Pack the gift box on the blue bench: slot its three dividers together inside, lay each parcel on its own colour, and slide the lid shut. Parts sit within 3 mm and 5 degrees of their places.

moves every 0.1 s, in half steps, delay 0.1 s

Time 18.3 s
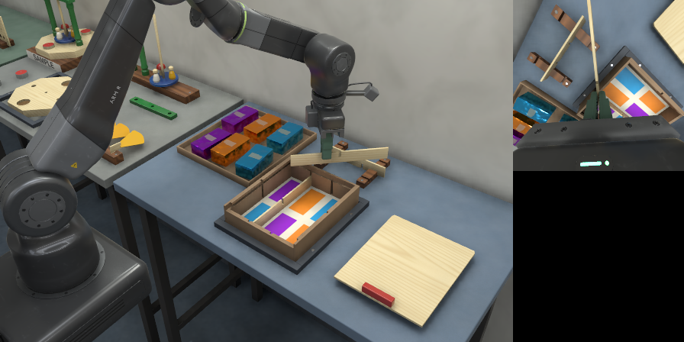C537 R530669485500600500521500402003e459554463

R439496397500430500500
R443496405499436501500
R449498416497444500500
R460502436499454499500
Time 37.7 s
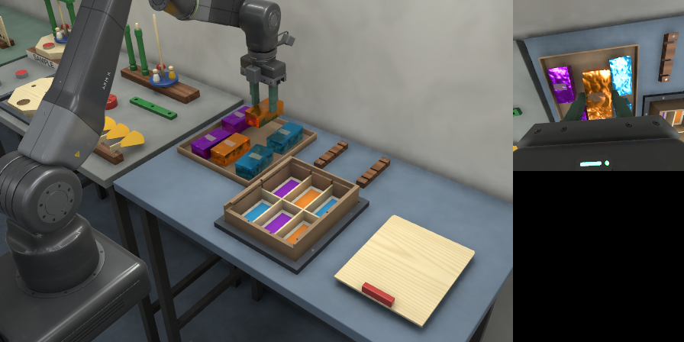C537 R502666540500600501573500432048e443558486

R537502380500498500500
R535504379
R535502379499498499500
R537502380
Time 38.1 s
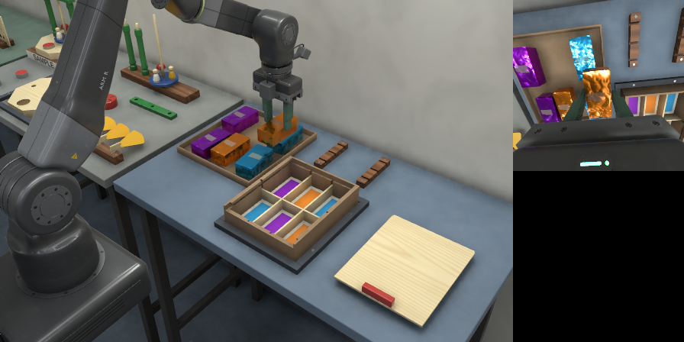C537 R510667515500600501574501433048e447552474

R537502380
R535502382500498500500
R532502393
R527502410
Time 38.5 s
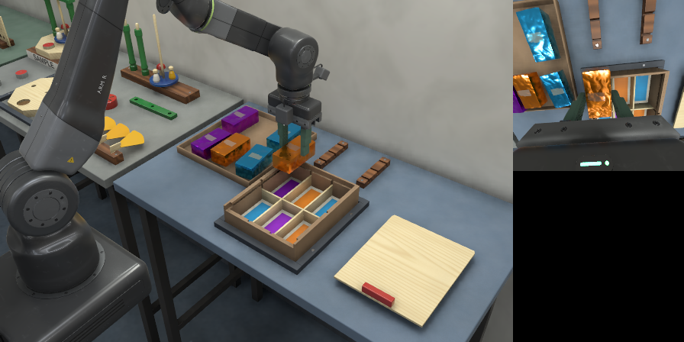C537 R518668490500600501575501434048e452550463

R518500438
R510500462
R504498482
hold
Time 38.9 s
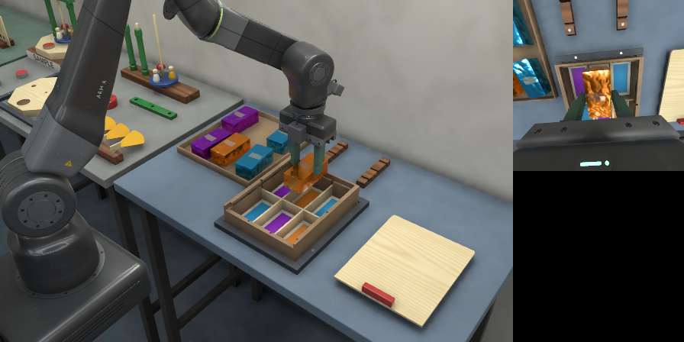C537 R522668478500600501575501434048e454549458

R497498500499500499500
hold
hold
hold
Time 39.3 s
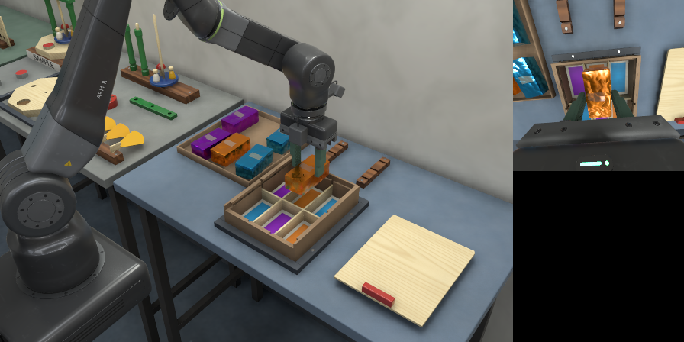C537 R522668477500600500575500434048e454549459

hold
hold
hold
R496498501
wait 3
R497506500
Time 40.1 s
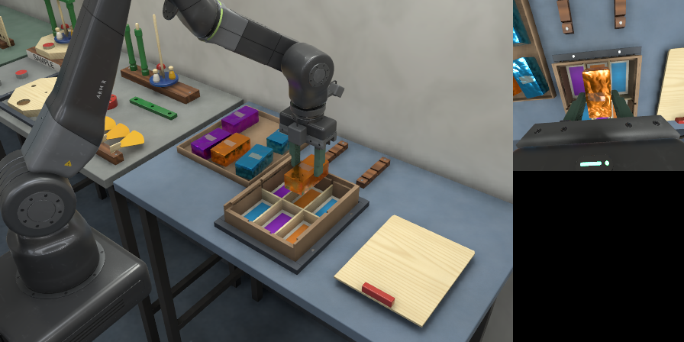C537 R522668478500600500575500434048e453549459

R496514501500498500500
R496524501
R497528500
R501526501
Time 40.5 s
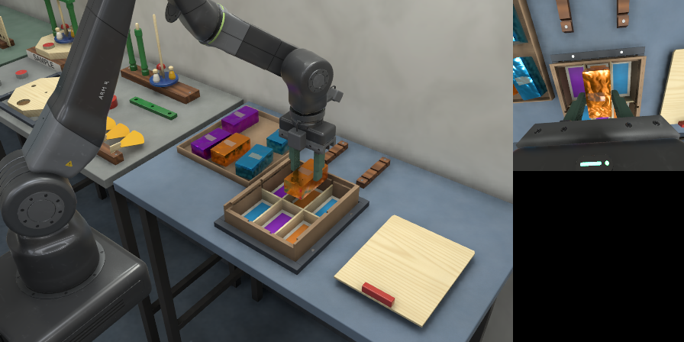C537 R522672478500600500576500435048e455551460

R503520503
R500524503
R497532500
R496532499
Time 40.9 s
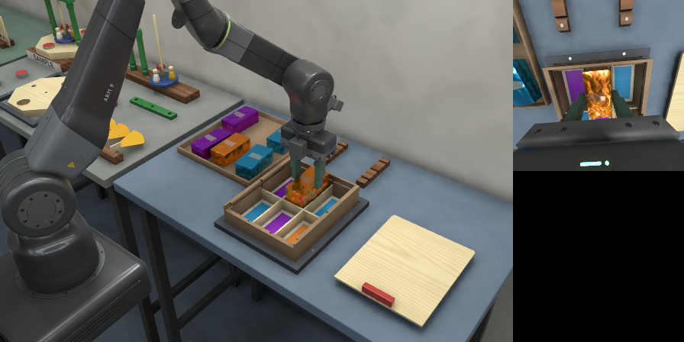C537 R522679479500600500576500434048e459554462

R499526499500500500511
R499516499
hold
R497498500
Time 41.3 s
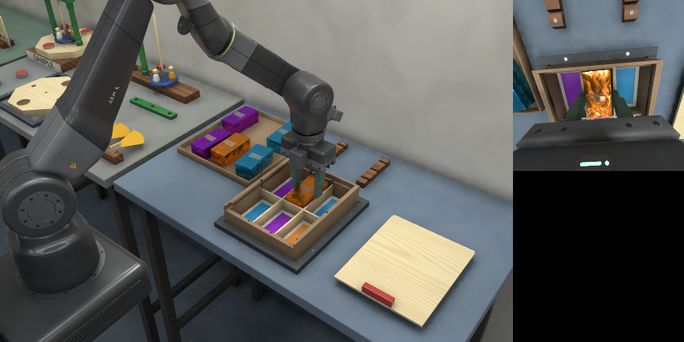C537 R522683478500600500576500435059e461556463

hold
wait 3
R499486499
R496472501
R491452514
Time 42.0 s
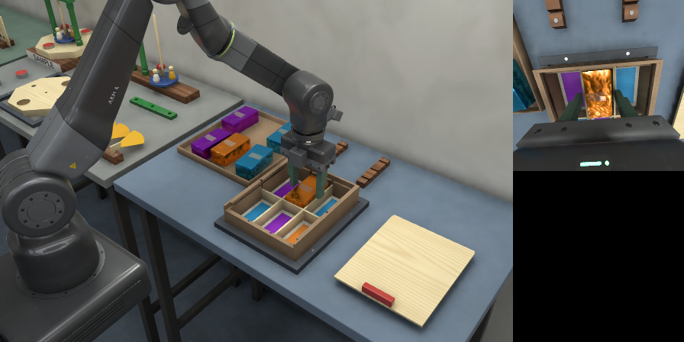C537 R522681478500600500576500434059e460555462

R483444531
R468458565500502500500
R455484594
R448496610
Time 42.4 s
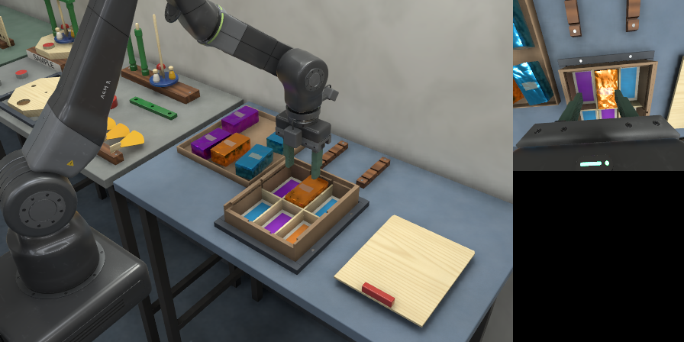C537 R517672488500600500575500434059e452551466

R446500611
R446500608
R446500608
R448498610501502501500
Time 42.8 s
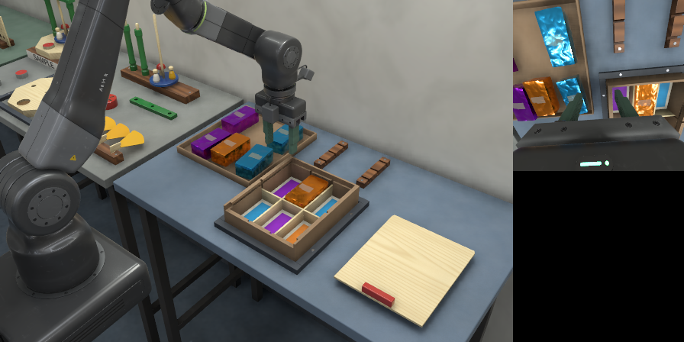C537 R507673512500600500575500434059e446553477

R448500610
R448500610
R448500610
R448498607
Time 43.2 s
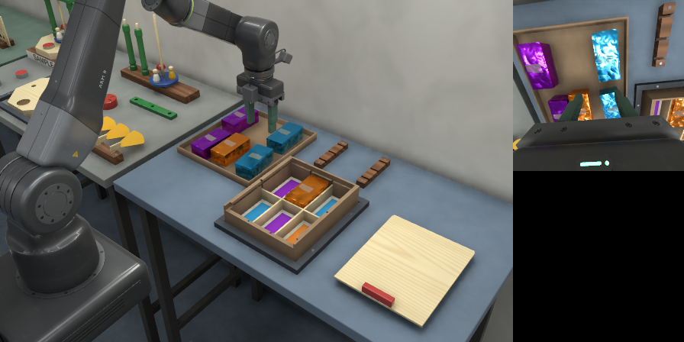C537 R496673536500600500574500433059e440558489

R451500604
R456502593500502500500
R462504576
R475510546
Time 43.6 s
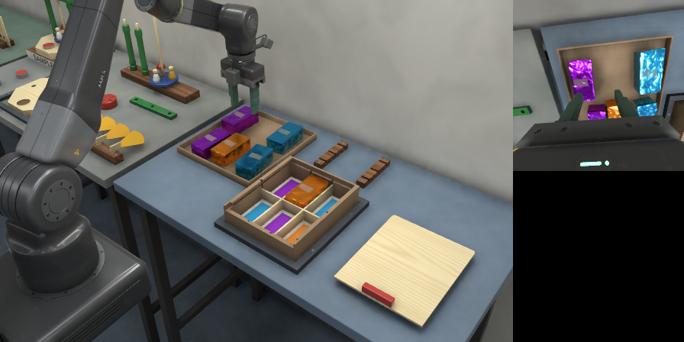C537 R487673556500600499574500433059e437563497

R488516520
R499512504
hold
hold
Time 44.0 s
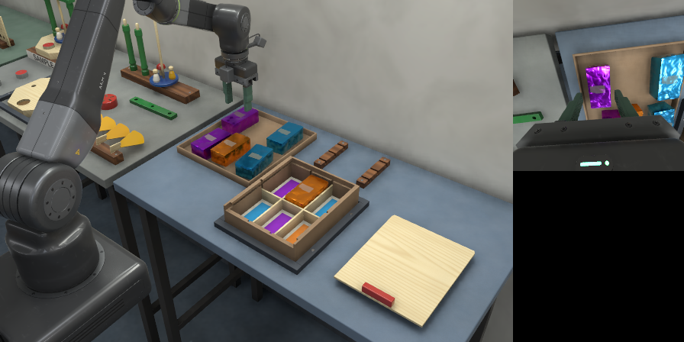C537 R483676562500600499574500432059e435566502

hold
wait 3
R501500496
hold
R500498497
